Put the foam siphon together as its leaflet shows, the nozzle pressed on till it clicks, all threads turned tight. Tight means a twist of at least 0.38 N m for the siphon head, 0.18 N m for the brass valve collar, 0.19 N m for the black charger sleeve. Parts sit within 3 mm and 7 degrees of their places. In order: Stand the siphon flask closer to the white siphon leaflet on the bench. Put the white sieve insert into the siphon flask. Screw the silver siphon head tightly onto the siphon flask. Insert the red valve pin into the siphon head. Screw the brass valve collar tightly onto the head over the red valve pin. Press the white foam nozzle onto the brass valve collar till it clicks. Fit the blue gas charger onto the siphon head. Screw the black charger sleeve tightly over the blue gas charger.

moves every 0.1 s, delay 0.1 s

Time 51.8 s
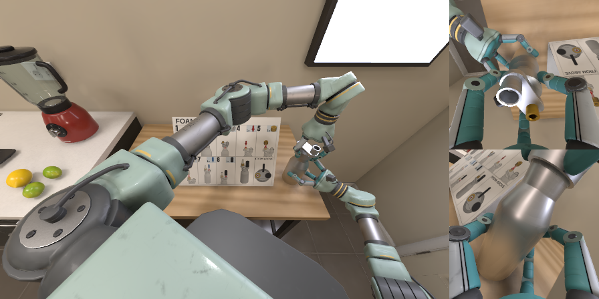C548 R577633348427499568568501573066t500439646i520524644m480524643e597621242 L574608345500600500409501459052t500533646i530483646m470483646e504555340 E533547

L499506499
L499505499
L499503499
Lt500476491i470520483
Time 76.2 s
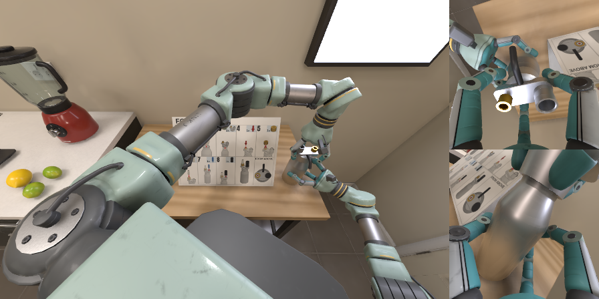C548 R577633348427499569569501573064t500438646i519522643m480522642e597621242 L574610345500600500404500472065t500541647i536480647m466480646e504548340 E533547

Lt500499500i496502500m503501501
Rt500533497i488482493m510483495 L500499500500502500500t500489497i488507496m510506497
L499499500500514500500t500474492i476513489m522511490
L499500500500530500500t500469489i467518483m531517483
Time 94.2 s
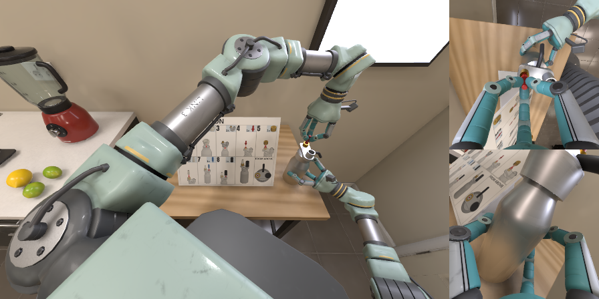C548 R578634349428499570570501572066t500440646i519525642m480525643e596621242 L575594352500600500559500419004t500511646i509495646m492496646e507530334 E533547

L498506499
L498505499
L498504500
hold
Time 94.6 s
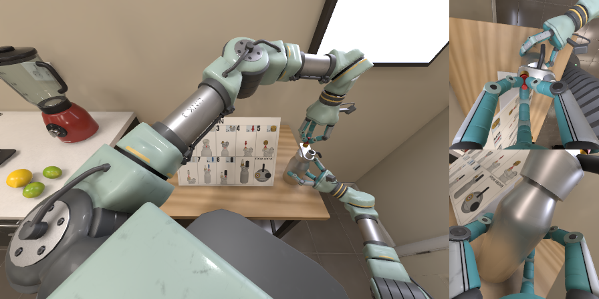C548 R578634349428499570570501572066t500440646i519525642m480525643e596621242 L575596352500600500559500419004t500511646i509495646m492496646e507531335 E533547

hold
hold
L498499499t500495498i494504497m506504497
L498498500t500499500i499500500m501500500
Lt500502500i501499500m499499500
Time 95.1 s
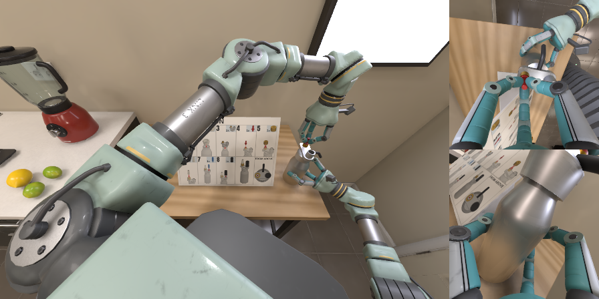C548 R578634349428499570570501572066t500440646i519525642m480525643e596621242 L575597352500600500559500419005t500512646i509495646m492496646e507531335 E533547

L498497500t500503500i502499500m498499500
L498489499t500504499i503498499m497498499
L497479499500499499500t500508500i508495500m491495500
L494469498500496499500t500515500i514492500m485491500
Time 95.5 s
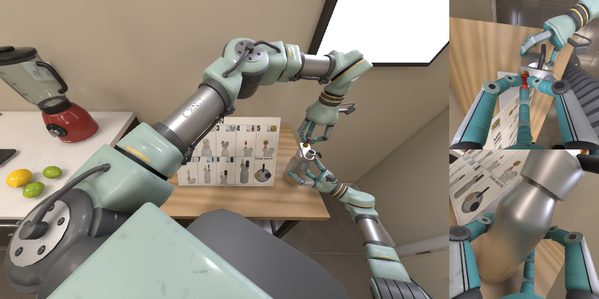C548 R578634349428499570570501572066t500440646i519525642m480525643e596621242 L575595352500600500559500419011t500516646i512494646m489494646e507530334 E533547

L487464498500492500500t500512501
Rt500513501i499493500m499493500 L473465497500487500500i508495500
L458470495500482500500e460472513
L440479494500476500500
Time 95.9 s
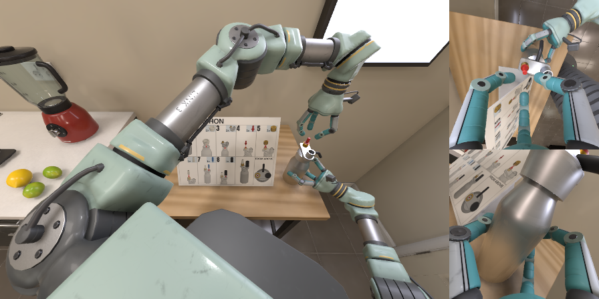C548 R578634349428499570570501572066t500440646i519525642m480525643e596621242 L572586351500600500564500423039t500528647i524487646m476487647e503524334 E533547

L427488492500471500500
L418497491500465500500
L415503490499462500500
L414509489499458500500
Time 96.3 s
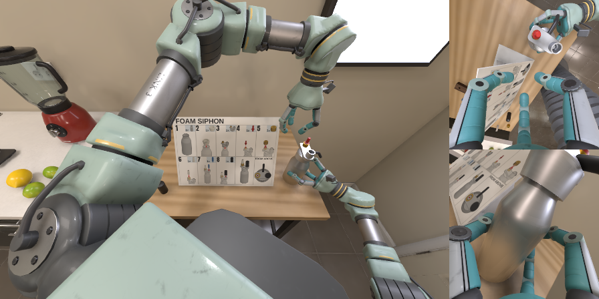C548 R578634349428499570570501572066t500440647i519525643m480525643e596621242 L552581349500600501584500445041t500529647i525486646m475486647e482516342 E533547

L415513488499456500500
L416516487500454500500
L417519487500452501500
L418522485499450501500
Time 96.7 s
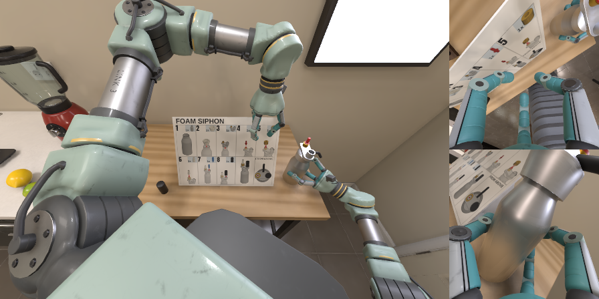C548 R578634349428499570570501572066t500440647i519525643m480525643e596621242 L526585346501600501599499489041t500529647i525486646m475486647e455518346 E533547

L419525485499449501500
L420527484499448500500
L422529483500447500500
L423530482500447500500
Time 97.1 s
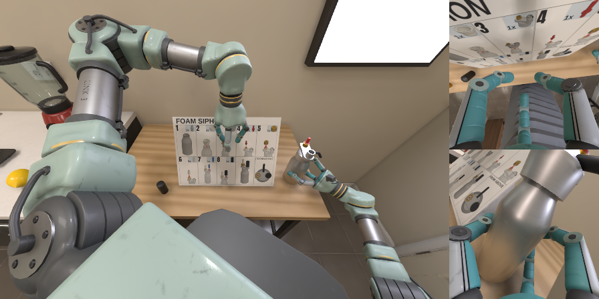C548 R578634349428499570570501572066t500440647i519525643m480525643e597621242 L500593342500600500590499543041t500529647i525486646m475486647e430525345 E533547

L424531481500447501500
L424532480499447501500
L424532480499447501500
L424531479500447500500
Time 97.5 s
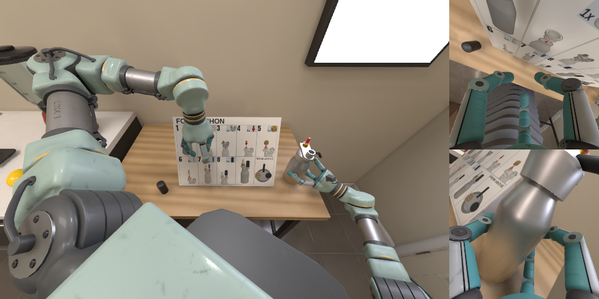C548 R578634349428499570570501572066t500440647i519525643m480525643e597621242 L472604336501600500545500589041t500529647i525486646m475486647e399542333 E533547

L423529480500448500500
L422527481500450501500
L421525480499451501500e445559411
L421524478499453501500e455556403
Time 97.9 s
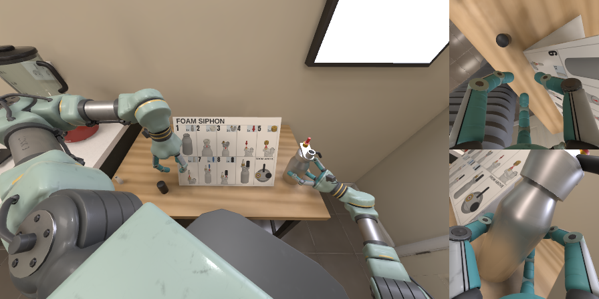C548 R578634349428499570570501572066t500440647i519525643m480525643e597621242 L451613331501600500497500600041t500529647i525486646m475486647e382555316 E533547

L422523477500454501500
L421523477500457501500
L421522478500459501500
L423523480500464501500e493519412
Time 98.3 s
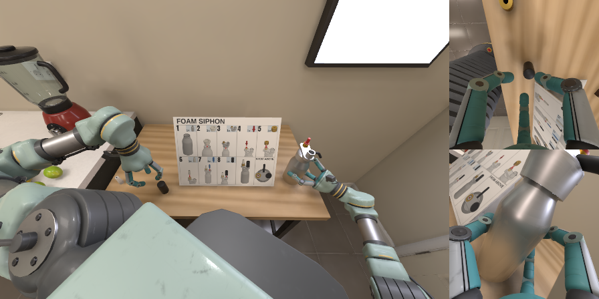C548 R578634349428499570570501572066t500440647i519525643m480525643e597621243 L426621324501600500448501585041t500529647i525486646m475486647e369572284 E533547

L429525482500468501500e499511427
L440528485500474501500e501502445
L453529488500479501500e500494460
L468527491500485501500e500492477
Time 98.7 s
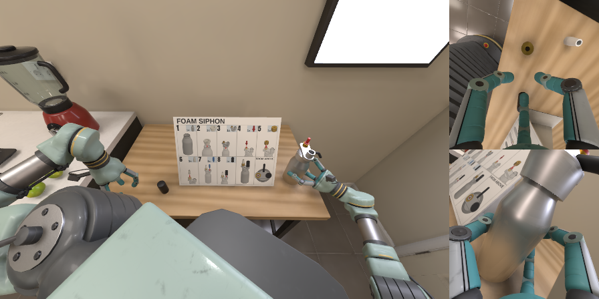C548 R578634349428499570570501572066t500440647i519525643m480525643e597621243 L401630319501600500418501558041t500529647i525486646m475486647e368576255 E533547

L481524494500489501500e499492488
L491516497
hold
hold
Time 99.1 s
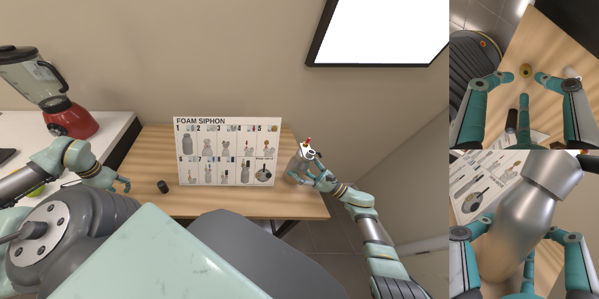C548 R578634349428499570570501572066t500440647i519525643m480525643e597621243 L395637317501600500412501548041t500529647i525486646m475486647e367574252 E533547

L500499499
hold
hold
hold
hold
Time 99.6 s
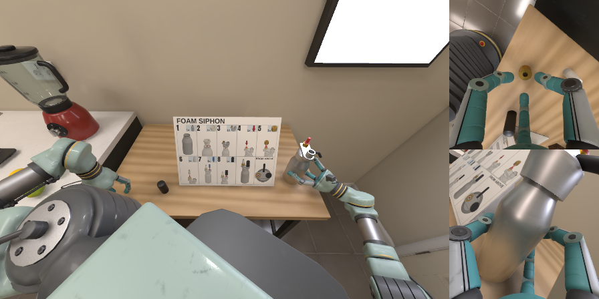C548 R578633349428499570570501572066t500440647i519525643m480525643e597621243 L395638317500600500412500548041t500529647i525486646m475486647e367574252 E533547

L502498499
L503498498
hold
hold
hold
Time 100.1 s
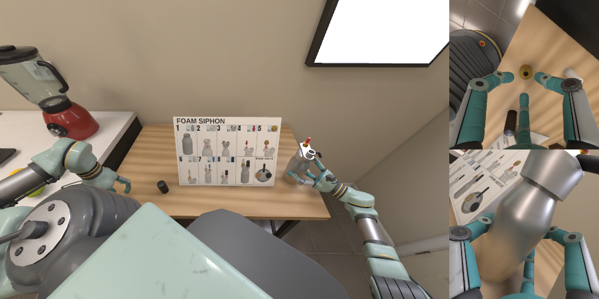C548 R578633349428499570570501572066t500440647i519525643m480525643e597621243 L395638317500600500412500548041t500529647i525486646m475486647e367574252 E533547

L498505500e499497501
L496512500e498494501
L496517500e498493504
L497519500e498493507
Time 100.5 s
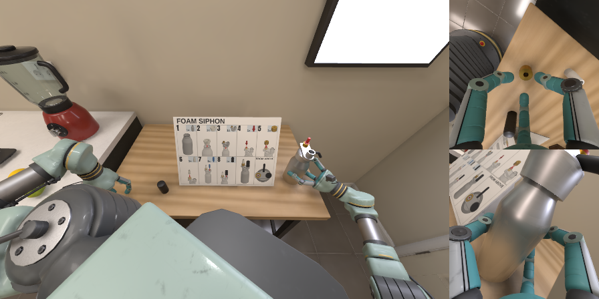C548 R578634349428499570570501572066t500440647i519525643m480525643e597621243 L395639317500600500412500547041t500529647i525486646m475486647e367573253 E533547

L499518500e498496505
L500515499501500500500e500500504
L500510499
hold
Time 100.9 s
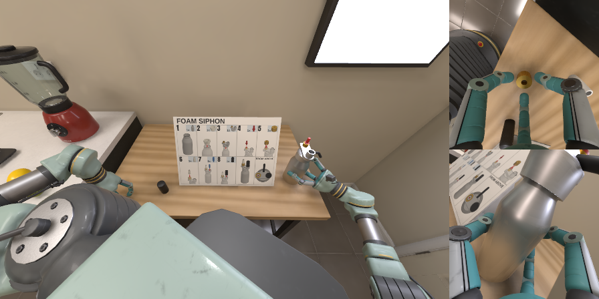C548 R578634349428499570570501572066t500440647i519525643m480525643e597621243 L394646317500600500412500548041t500529647i525486646m475486647e367572254 E533547

hold
hold
hold
Rt501515500i495491498m501492499 Lt500495500i497502500m504502500
Rt501524498i487487494m510487495 L500500498t500487500i490505500m511506500
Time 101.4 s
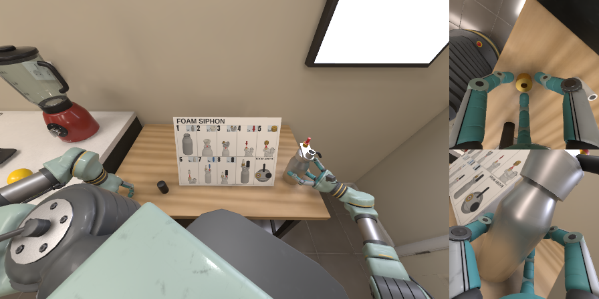C548 R578634349428499570570501572066t500440647i519525643m480525643e597621243 L394647317500600500412500548041t500529647i525486646m475486647e367572254 E533547

Rt501526498i486486493m511486494 Li490505500
R500503499t500532496i482483490m516483491 Lt500494500i491505500m509505500
R500504499i484483491m514482492 Lt500498499i499501499m502501499
Rt500529497i488483494m512483494 L501497499t500491495i490506494m512507493
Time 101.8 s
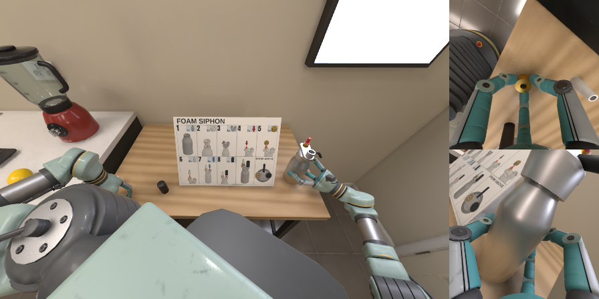C548 R578634349428499570570501572063t500442646i514525642m483526642e597621243 L394648317500600500412500548025t500519648i518489648m482490648e367572254 E533547

R500504498t501527497i492485496m509484496 L501489499t500482491i480511488m521512487
Rt501525498i495486498m506485497 L501477499500499500500t500477488i474515483m527516482
Rt501524498i497487498m504486498 L503460500500498500500m526515483
Rt501521498i498488498m502487498 L507446501500496500500t500479489e496476503
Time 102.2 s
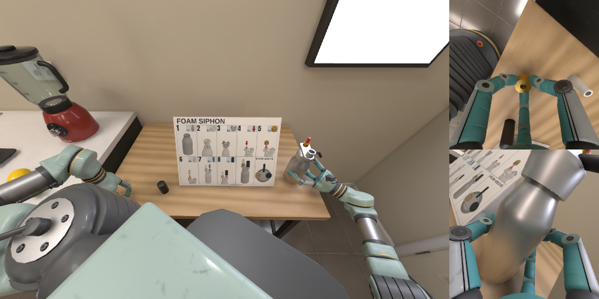C548 R579634350428499570570501572063t500442646i514526643m483526643e597621244 L394642317500600500412500547022t500517646i517489646m483490646e367569253 E533547

Rt501520499i500488499m501488499 L517436504500495500500t500480489e496478511
Rt501518499i501489499m499488499 L528434508500494500500
L542439512500493500500
Ri499488499 L554448515500491500500
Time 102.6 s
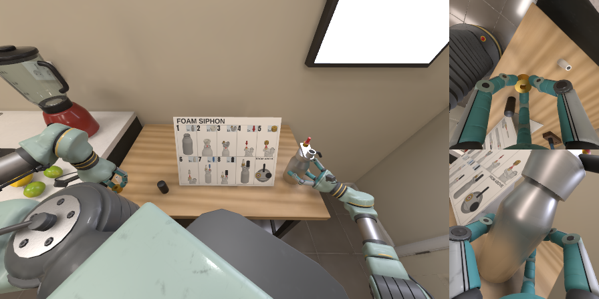C548 R579634350428499570570502572064t500442646i515526643m483527643e597621244 L401622320500600501409500541022t500517646i517489646m483490646e365562259 E533547

Rt501519499i498487498m502487498 L565459518499490500500
Rt501521499i497486498m503486498 L572468520499490500500e511499588
L576476520500489500500
L578482520500489500500
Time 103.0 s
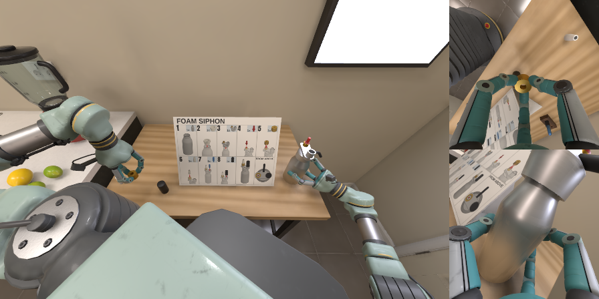C548 R578634350428499570570502572064t500442646i515526643m483526643e597621244 L420612325500600500405500532022t500517646i517489646m483490646e366561276 E533547

Rm502486498 L580486519500488500500
Rt501520499i498487499m501487499 L580487518500488500500
L581487516500487500500
L581486514500487499500
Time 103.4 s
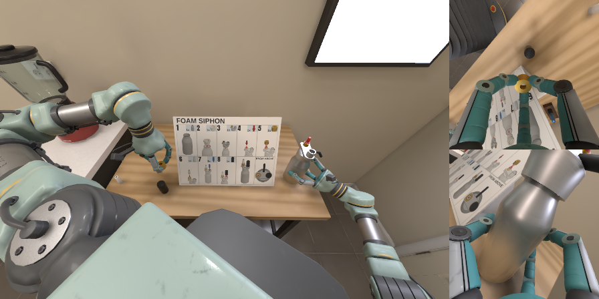C548 R579634349428499570570502572064t500442646i515526643m483526643e597621243 L448607332499600500402499518022t500517646i517489646m483490646e381554315 E533547

Rt501519499i500488499m499487499 L582484513500486499500e570468574
Rt501518499i501489499m498487499 L582481511500486499500i476516484m527514482e577471566
Ri502489500m497488500 L581478509501486499500e581473557
Rt501517500i503489500 L580476508500487499500e581475547
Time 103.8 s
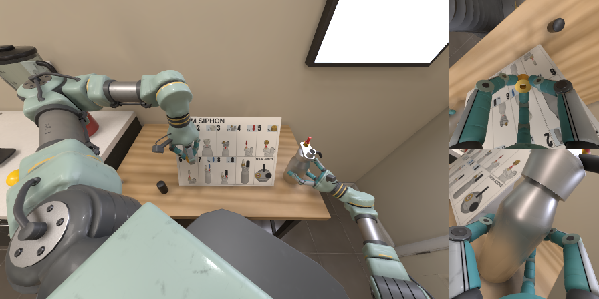C548 R578634349428499570570502572064t500442646i515526643m482526643e597621243 L470602336499600500400499505022t500517646i517490646m483490646e398547333 E533547

Rt501518499i500488499m499487499 L580475507500487499500e582478539
L579473507500487499500
L579472507500487499500i474515483m525515483
L579472507500487500500
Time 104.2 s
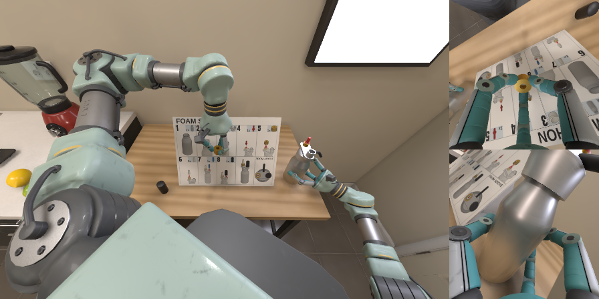C548 R578634349428499570570502572064t500442646i515526643m483526643e597621243 L495595339500600500400500491021t500517646i518491646m484489646e423539347 E533547

L579471508500487500500
Rt501519499i500487499m499486499 L579471508501487500500
L578471509501488499500
L578473510501488499500
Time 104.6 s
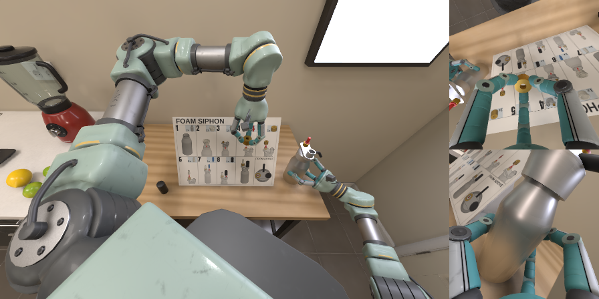C548 R578634349428499570570502572064t500442646i516526643m483526643e596621243 L524585343499600500403499475021t500517646i518490646m484490646e455532351 E533547

Rm498486499 L578475511500489499500
L579477512500489499500
L579481512501490499500
L577486513501491499500
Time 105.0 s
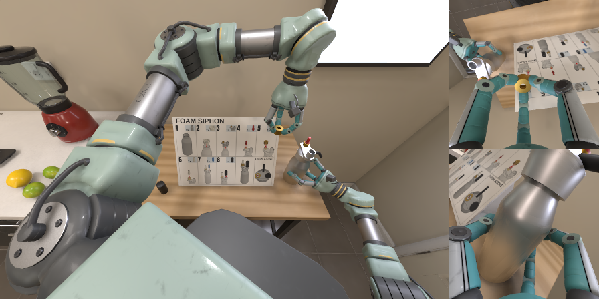C548 R578634349428499570570502572064t500442646i516526643m483526643e596621243 L549578347499600499407499463021t500517646i518490646m484490646e479527347 E533547

L572495512501492499500
L563503511501493500500i474514483m525516483
L549514509501494500500
L535522507501496499500
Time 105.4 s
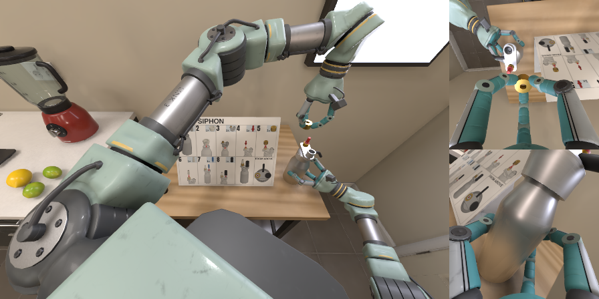C548 R578634349428498570570502572064t500442646i516526643m483526643e596621243 L570578351499600499410499456021t500517646i517490646m483490646e502527336 E533547

L521525505501497499500
Rm497485499 L510523503
L503515501
hold
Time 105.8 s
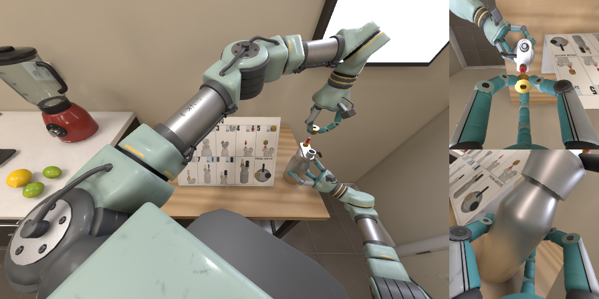C548 R578634349428498570570502572064t500441646i516526643m483526643e596621243 L576585352499600500412499453021t500517646i517489646m483491646e508532334 E533547

hold
L498500500
Li476516484m526514484
hold
L498499500500499500500
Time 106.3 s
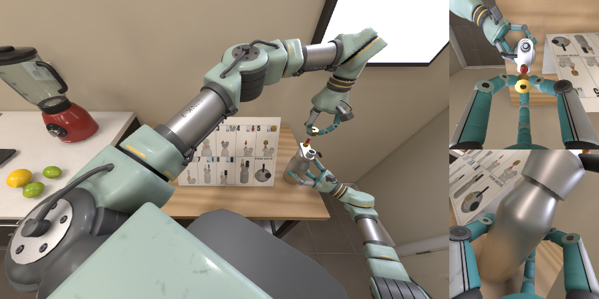C548 R578634349428498570570501572064t500441646i515525643m482526643e596621243 L576586352500600500412500453021t500517646i517490646m483490646e508533334 E533547

hold
L497499498
L496500497500500499500
Ri501486498m497484499 L496502497
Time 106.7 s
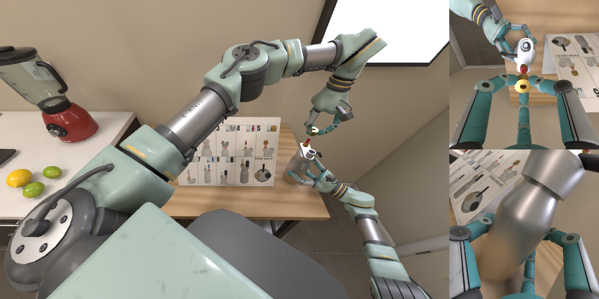C548 R578634349428498570570501572064t500441646i515525643m482526643e596621243 L576586352500600500412500452021t500517646i517490646m483490646e508533335 E533547

L497504497
L497506498
Rt501522499i500486498m499483498 L498506499
Rt500523499i498486498m500483498 L498507499
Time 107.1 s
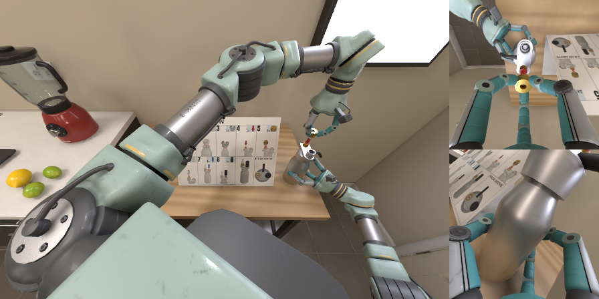C548 R578634349428498570570502572063t500441646i516525642m482525643e596621243 L576588352500600500412500453021t500517646i517490646m483490646e506534336 E533547

Rt500524499m500482498 L498507499
Ri498485498 L498507499
Rm499483498 L498507500
L498506500
